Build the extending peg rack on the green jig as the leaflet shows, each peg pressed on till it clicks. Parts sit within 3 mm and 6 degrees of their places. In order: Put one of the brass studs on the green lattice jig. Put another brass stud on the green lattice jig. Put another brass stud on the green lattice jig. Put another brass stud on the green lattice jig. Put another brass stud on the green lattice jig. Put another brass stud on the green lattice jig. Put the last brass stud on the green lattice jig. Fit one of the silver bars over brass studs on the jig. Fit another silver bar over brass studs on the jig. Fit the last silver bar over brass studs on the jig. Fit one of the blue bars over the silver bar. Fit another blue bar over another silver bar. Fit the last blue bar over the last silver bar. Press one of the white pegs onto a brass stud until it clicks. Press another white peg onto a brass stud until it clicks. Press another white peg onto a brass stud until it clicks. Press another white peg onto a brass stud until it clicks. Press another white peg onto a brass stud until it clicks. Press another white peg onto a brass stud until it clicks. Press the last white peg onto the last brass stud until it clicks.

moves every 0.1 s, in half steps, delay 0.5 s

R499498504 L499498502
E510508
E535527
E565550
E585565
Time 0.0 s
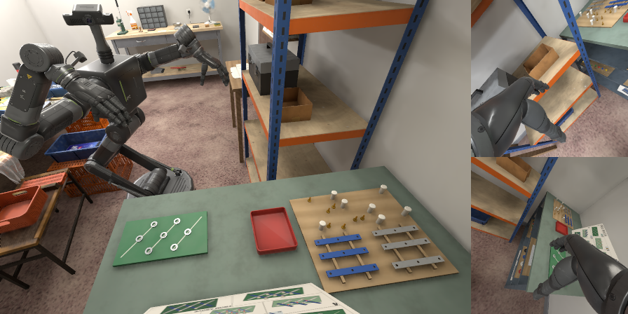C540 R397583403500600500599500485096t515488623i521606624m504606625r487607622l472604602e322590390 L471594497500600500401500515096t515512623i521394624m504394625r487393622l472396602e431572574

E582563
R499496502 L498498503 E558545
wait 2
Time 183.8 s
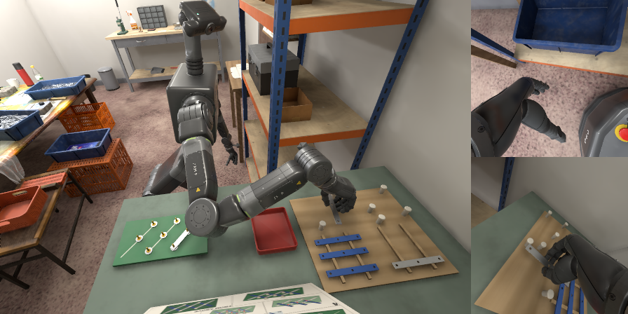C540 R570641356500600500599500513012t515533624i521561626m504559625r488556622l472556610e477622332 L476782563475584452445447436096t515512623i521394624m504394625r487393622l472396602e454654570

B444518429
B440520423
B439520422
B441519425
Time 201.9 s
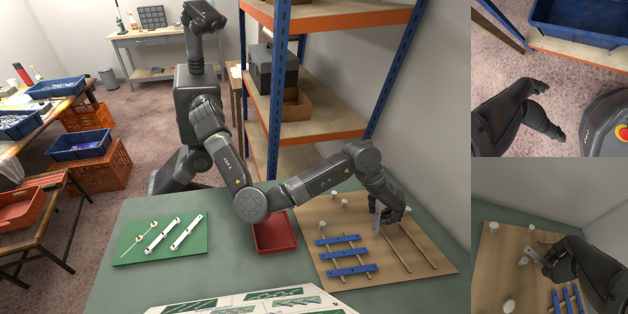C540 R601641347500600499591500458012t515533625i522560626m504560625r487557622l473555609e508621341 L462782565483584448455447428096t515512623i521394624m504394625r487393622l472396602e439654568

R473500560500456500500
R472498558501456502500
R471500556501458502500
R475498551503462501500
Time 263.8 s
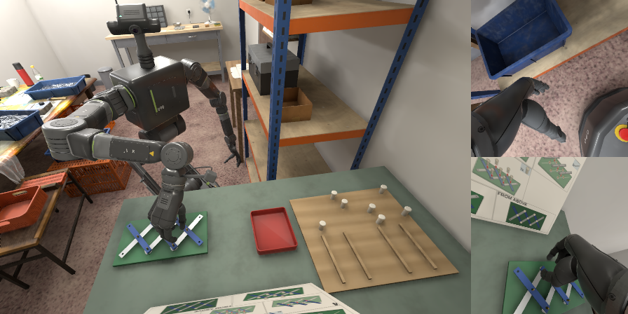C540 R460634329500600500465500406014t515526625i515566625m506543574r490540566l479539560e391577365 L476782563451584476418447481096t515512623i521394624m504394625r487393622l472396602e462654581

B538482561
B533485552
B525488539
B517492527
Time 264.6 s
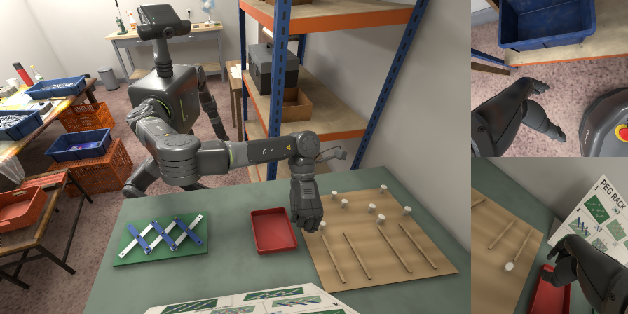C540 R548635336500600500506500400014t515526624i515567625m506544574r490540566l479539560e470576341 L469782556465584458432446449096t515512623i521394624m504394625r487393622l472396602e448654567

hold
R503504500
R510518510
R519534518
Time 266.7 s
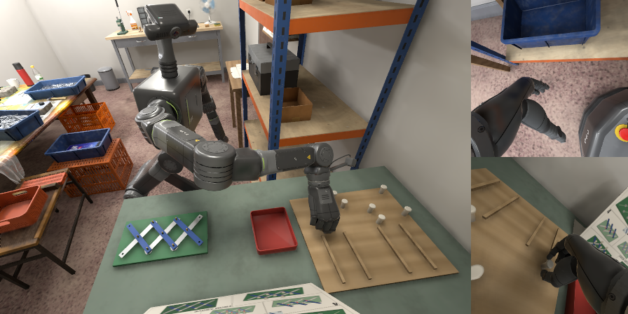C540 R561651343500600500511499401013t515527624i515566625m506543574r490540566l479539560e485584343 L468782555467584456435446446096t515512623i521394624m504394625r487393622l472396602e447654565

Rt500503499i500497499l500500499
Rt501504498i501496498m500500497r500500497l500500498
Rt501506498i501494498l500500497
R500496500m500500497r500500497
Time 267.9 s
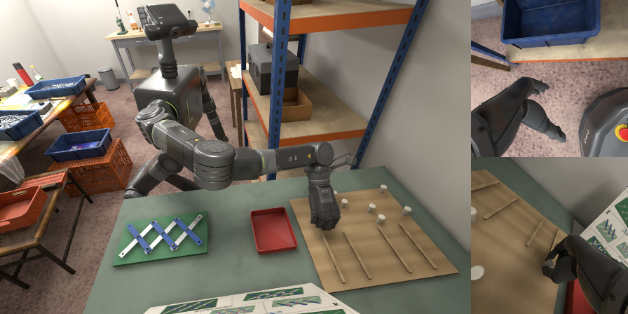C540 R561649343500600500511500401002t515535624i516559625m507544570r490541561l479539556e485583343 L468782555467584456435446446096t515512623i521394624m504394625r487393622l472396602e447654565

R504474484
hold
hold
hold
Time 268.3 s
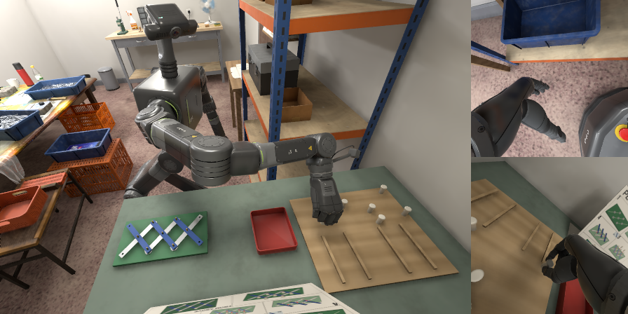C540 R561640342500600499511499401002t515535624i516559625m507544569r490541561l479539556e484579343 L468782555467584456435446446096t515512623i521394624m504394625r487393622l472396602e447654565

B497501498
B489505490
B478510479
R492492503499500499500 B467516468
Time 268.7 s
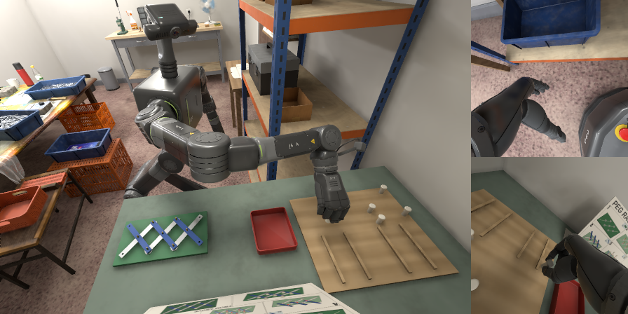C540 R562634340500600497512497401002t515535624i516559625m507544569r490541561l478540555e484577343 L468782555467584456435446446096t515512623i521394624m504394625r487393622l472396602e447654565

B457521460
B449525453
B443527446
B441529443
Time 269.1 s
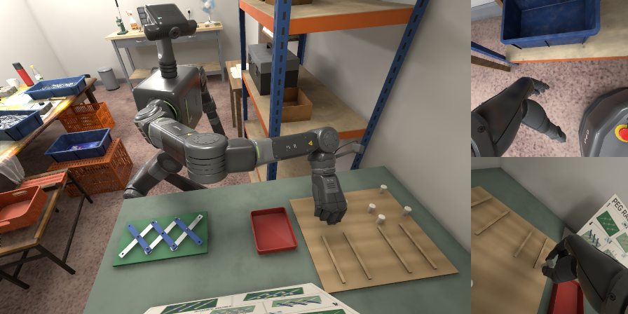C540 R558635338500600497510497401002t515535624i516559625m507544569r490541561l478540555e481577343 L467782556466584457434446447096t515512623i521394624m504394625r487393622l472396602e447654566

B441529443
B442529445
B446526449
B453523456
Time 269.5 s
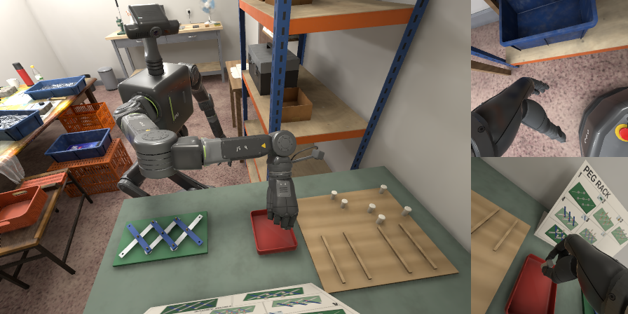C540 R524634336500600497498497400002t515535624i516559625m507544569r490541561l478540555e452577349 L461782563461584462428447456096t515512623i521394624m504394625r487393622l472396602e443654574

B462518464
B473513475
R507506494 B485507485
hold
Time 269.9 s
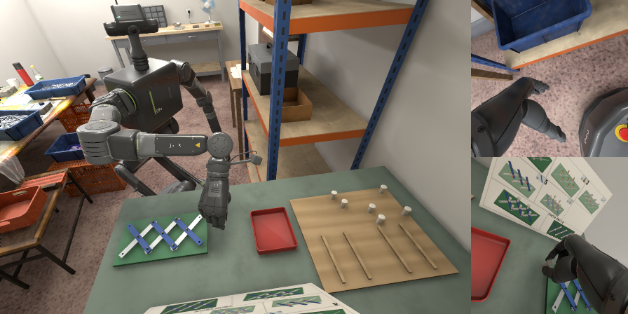C540 R481634338499600497482497402002t515535624i516559625m507544569r490541561l478540555e412577362 L456782572456584468422447468096t515512623i521394624m504394625r487393622l472396602e440654586

hold
hold
hold
hold
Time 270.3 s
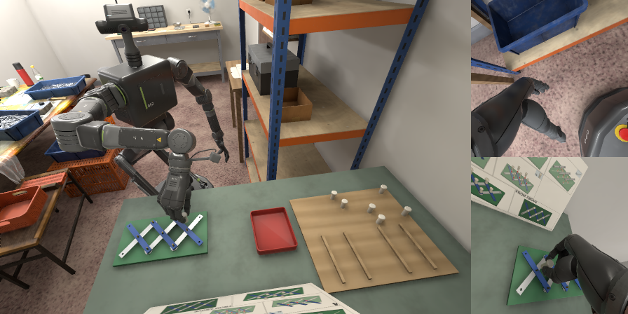C540 R456634343499600496473496404002t515535624i516559625m507544569r490541561l478540555e386577375 L453782578453584472419447476096t515512623i521394624m504394625r487393622l472396602e438654595

hold
hold
Rt502505499
hold
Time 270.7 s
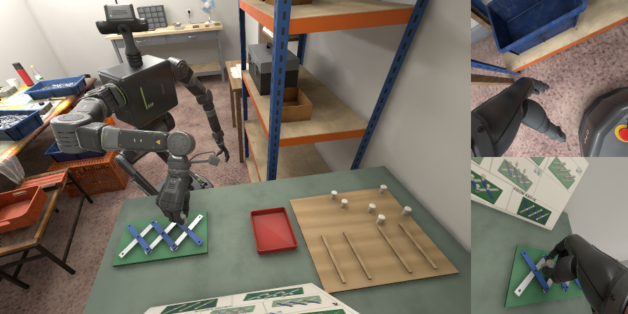C540 R456635342499600497472497404002t515535624i516559625m507544569r490541561l478540555e385577376 L453782578453584473419446476096t515512623i521394624m504394625r487393622l472396602e438654595

hold
R499514502
R497530501t500509497i501491497m500500499r500500499
R497540501t501513496i502488496m500500497r500501498l500500498
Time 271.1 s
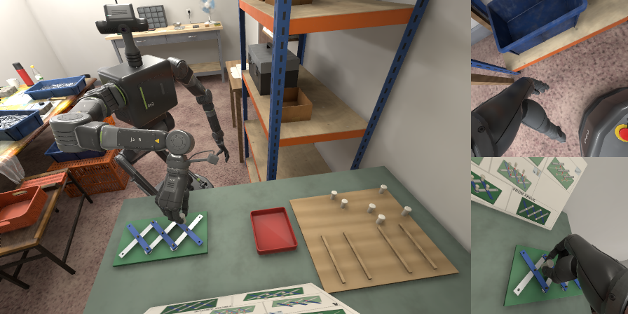C540 R455634343499600497472496404002t515535624i516559625m507544569r490541561l478540555e384577376 L453782578453584473419446476096t515512623i521394624m504394625r487393622l472396602e438654595

R498534499r500501497
R500526500i502488496m500500497l501501498
R500520500m500500497r500501497l501501498
Rm500501498
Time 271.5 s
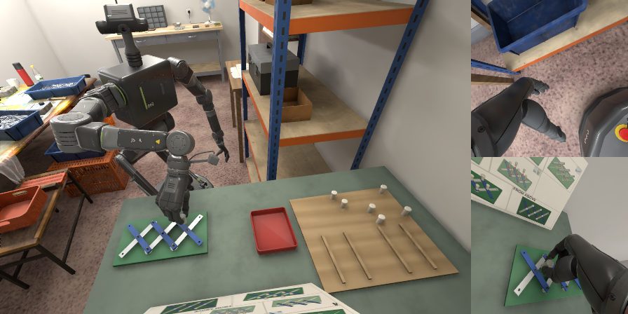C540 R455636343499600497473497404002t516534625i516559625m507544568r490541561l478540555e384578376 L453782578453584473419446476096t515512623i521394624m504394625r487393622l472396602e438654595

hold
hold
hold
R499502502
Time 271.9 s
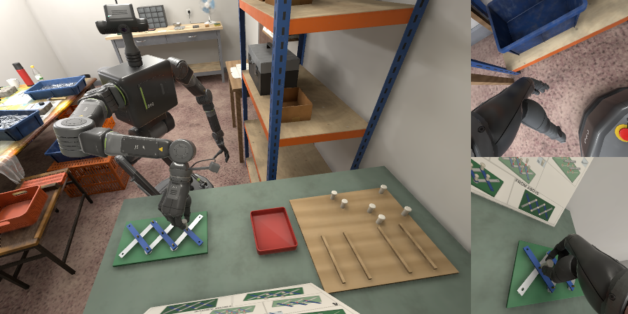C540 R455642343499600497473496404001t516535624i516559625m507544565r490542558l479541553e385581376 L453782578453584473419446476096t515512623i521394624m504394625r487393622l472396602e438654595

R499504502
hold
hold
hold
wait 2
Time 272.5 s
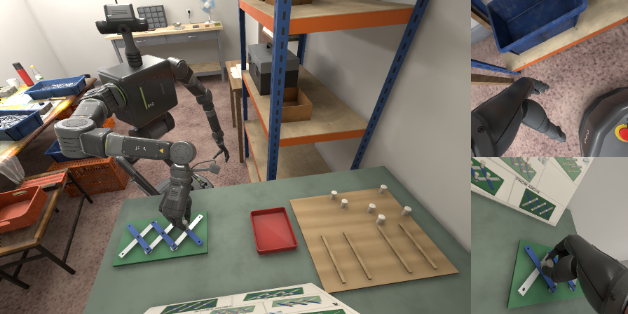C540 R455643343499600497472496404002t516535624i516559625m507545564r490543556l479541552e385582376 L453782578453584473419446476096t515512623i521394624m504394625r487393622l472396602e438654595

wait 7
Rt500512496m500500499l500501499
hold
hold
hold
hold
hold
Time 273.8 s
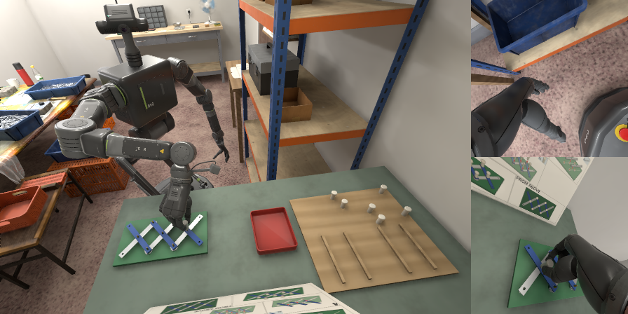C540 R455644343499600497473496404002t516535624i516559625m507545564r490543556l479541552e385582376 L453782578453584473419446476096t515512623i521394624m504394625r487393622l472396602e438654595

hold
R500500500
hold
R500502500
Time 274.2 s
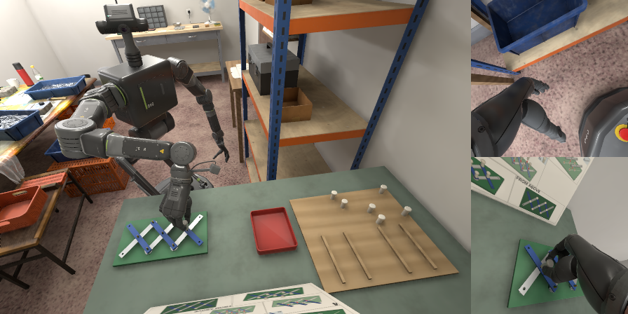C540 R455644343499600497472496404001t515536624i516559625m507545563r490543556l478542551e385582376 L453782578453584473419446476096t515512623i521394624m504394625r487393622l472396602e438654595

R500504500
R500504500
R500504500
hold
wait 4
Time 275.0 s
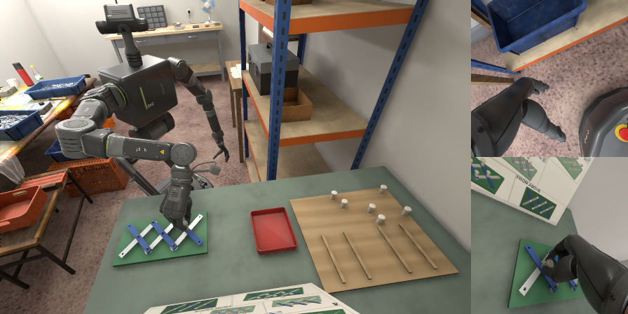C540 R455645343499600497472496404001t515536624i516559625m507545563r490543556l478542551e385582376 L453782578453584473419446476096t515512623i521394624m504394625r487393622l472396602e438654595

hold
hold
hold
hold
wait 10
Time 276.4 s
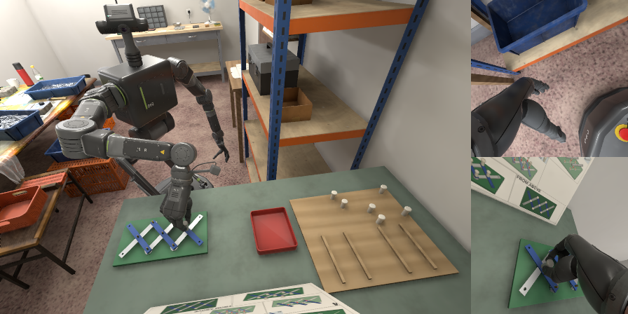C540 R455645343499600496472496404001t515536624i516559625m507545563r490543556l478542551e385582376 L453782578453584473419446476096t515512623i521394624m504394625r487393622l472396602e438654595

hold
Rt502511497
hold
hold
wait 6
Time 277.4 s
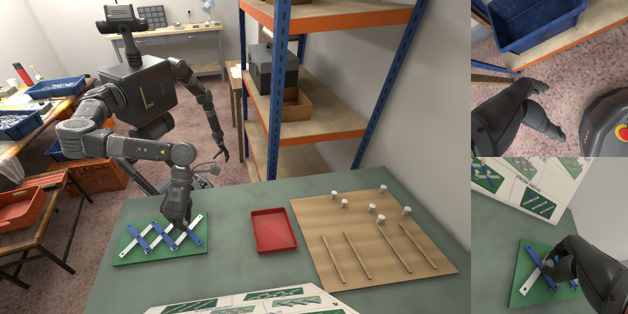C540 R455645343499600496472496404001t515536624i516559625m507545563r490543556l478542551e385582376 L453782578453584473419446476096t515512623i521394624m504394625r487393622l472396602e438654595

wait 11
Rt502514495i502485495l500499500
Rt503522492i504477491m500500501l500499501
R499502502t504525490i505475489
R499504502t503525490i505474489
R500506500i505474488
R498508499m500500499l500500499
R498510499
R497512501
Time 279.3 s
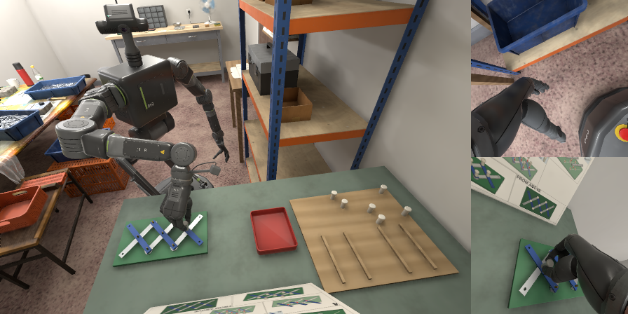C540 R455645343499600496472496404001t515536624i516559625m507545563r490543556l478541551e385582376 L453782578453584473419446476096t515512623i521394624m504394625r487393622l472396602e438654595

R497514501
R497516501
R498518499
R498520499
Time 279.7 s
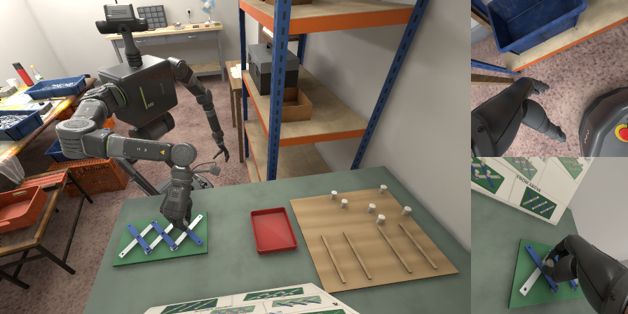C540 R455645343499600496472496404000t515536624i516558625m507545563r490543556l478541551e385583376 L453782578453584473419446476096t515512623i521394624m504394625r487393622l472396602e438654595

R498522499
R497522501
R497522501
R497520501
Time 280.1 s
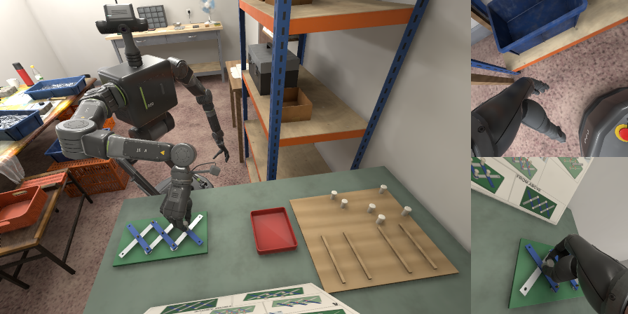C540 R455646343500600496472496404000t515536624i516558625m507545563r490543556l478541551e385583376 L453782578453584473419446476096t515512623i521394624m504394625r487393622l472396602e438654595

hold
hold
R500512500
R500504500
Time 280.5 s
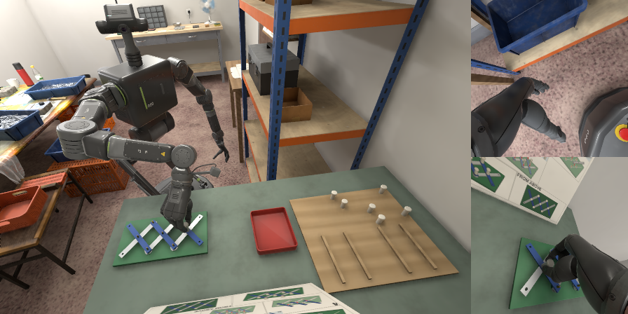C540 R455647343500600496472496404000t515536624i516558625m507545563r490543556l478541551e385584376 L453782578453584473419446476096t515512623i521394624m504394625r487393622l472396602e438654595

R500502500
hold
hold
hold
hold
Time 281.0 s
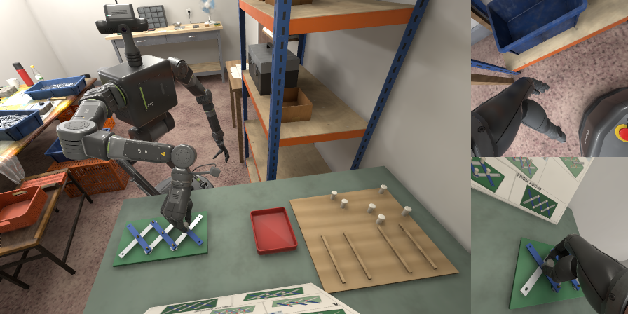C540 R455647343500600496472496404000t515537624i516558625m507545563r490543556l478541551e385584376 L453782578453584473419446476096t515512623i521394624m504394625r487393622l472396602e438654595

Rt502515495i503484494
Rt500503499i500497499
Rt500499500i500501500
Rt500498500i500501500
Rt500498500i500501500
Rt500498500i500502500
Rt500493500i499507500m500499503r500499502l501499502
Rt500493500i499507499m500499504r500497504l500499503
Ri499504500m500497506r500498506l501498506
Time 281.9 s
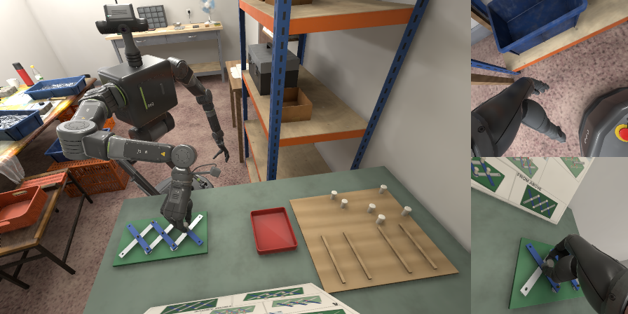C540 R455647343499600496472496404002t515535624i515560626m507545563r490543556l478541551e385584376 L453782578453584473419446476096t515512623i521394624m504394625r487393622l472396602e438654595

Ri500501500m499500507r500499504
Rm499501505
Rm500500503r500500502l500500502
Rm500500502
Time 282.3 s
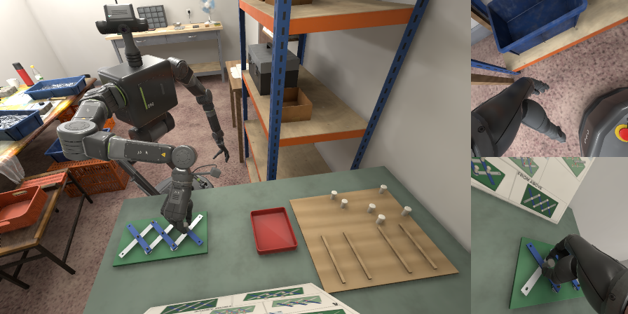C540 R455647343499600497472497404007t515532624i515563626m507545563r490543556l478541551e385584376 L453782578453584473419446476096t515512623i521394624m504394625r487393622l472396602e438654595

Rm500500502r500500502l500500502
Rr500500502
Rm500501502r500500502
R500478500l500500501e497484501
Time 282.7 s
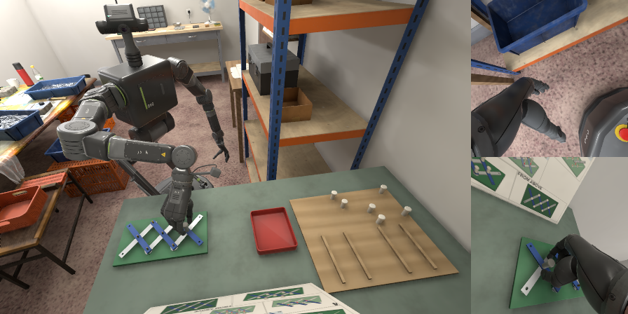C540 R455647343499600497473496404014t515527624i515568626m506543571r490540562l479539557e385584376 L453782578453584473419446476096t515512623i521394624m504394625r487393622l472396602e438654595

R500454500500496500500e496474500
R502444501500484500500e484470498
R504452500502470501500
R511464498503460499500
R517472496503458499500
R524480494503456499500
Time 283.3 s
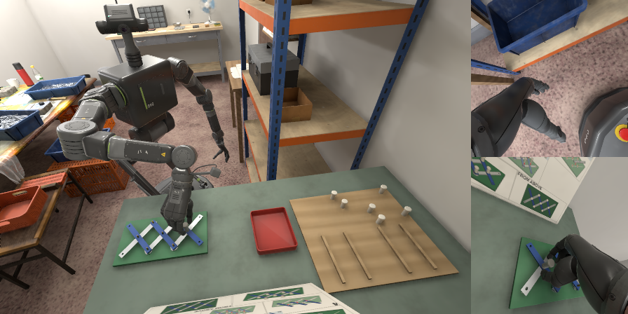C540 R455647343499600497472497404014t515527624i515568626m506544574r490540565l478539559e385583376 L453782578453584473419446476096t515512623i521394624m504394625r487393622l472396602e438654595

R528486494502456501500
R532492495500456500500
R532496495500458500500
R533498493502458501500e500498500
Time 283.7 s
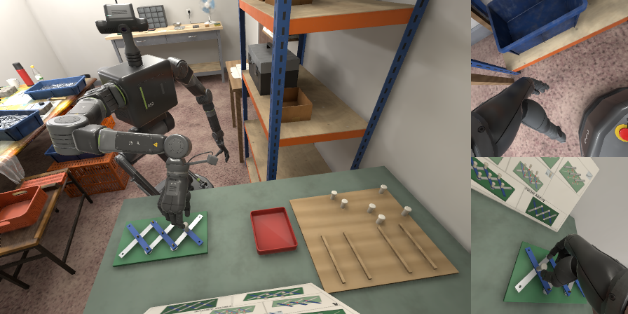C540 R456637343499600497488497401014t515527624i515568626m506544574r490540566l478539560e381579375 L453782578453584473419446476096t515512623i521394624m504394625r487393622l472396602e438654595

R533498493503458499500
R534498494503456499500
R532498495501458498500
R523498496500470500500
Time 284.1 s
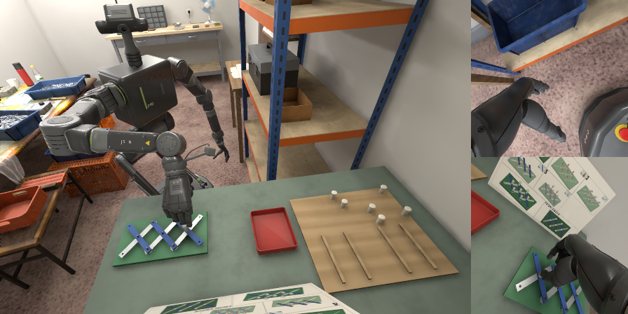C540 R462635342500600498517499401014t515527624i515568626m506544574r490540566l478539560e378578374 L453782578453584473419446476096t515512623i521394624m504394625r487393622l472396602e438654595

hold
R502500501500496500500
hold
hold
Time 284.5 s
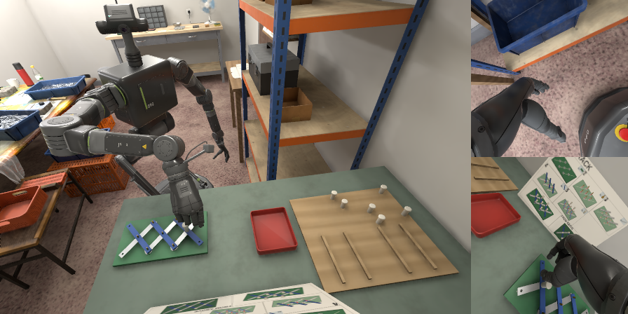C540 R467634341500600499540500409014t515527624i515568626m506544574r490540566l478539560e379579374 L453782578453584473419446476096t515512623i521394624m504394625r487393622l472396602e438654595

R498498499 B501499502
B506496510
B513490524
B522484539
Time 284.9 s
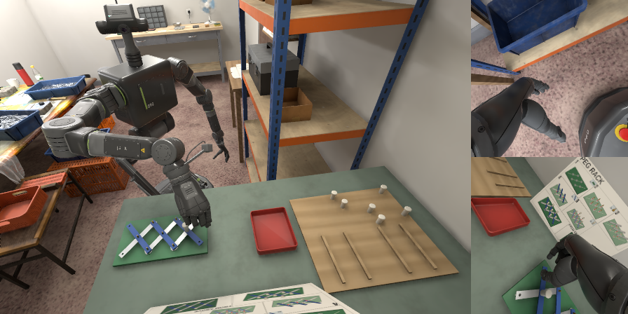C540 R471634340500600500555500417014t515527624i515568626m506544574r490540566l478539560e379580374 L453782578453584473419446476096t515512623i521394624m504394625r487393622l472396602e438654595

B529478551
B536474562
B540472570
B543470575
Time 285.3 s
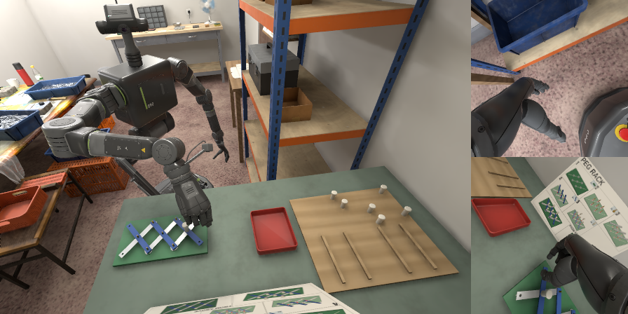C540 R472634341500600499556500417014t515527624i515568626m506544574r490540566l478539560e381580373 L453782578453584472419447475096t515512623i521394624m504394625r487393622l472396602e438654595

B545469578
B545470577
B542472572
B537474565
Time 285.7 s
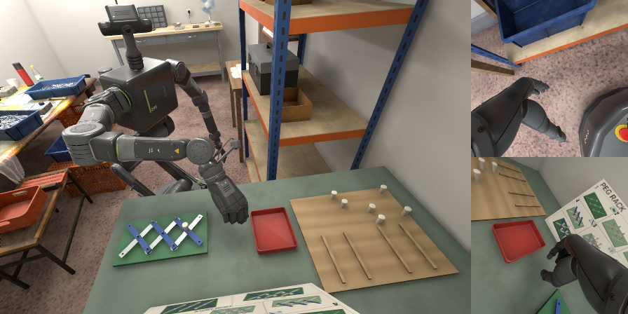C540 R500634342500600500567500426014t515527624i515568626m506544574r490540566l478539560e405580362 L448782575457584466423446464096t515512623i521394624m504394625r487393622l472396602e430654589

B532477557
B525482545
B518486533
B510492518
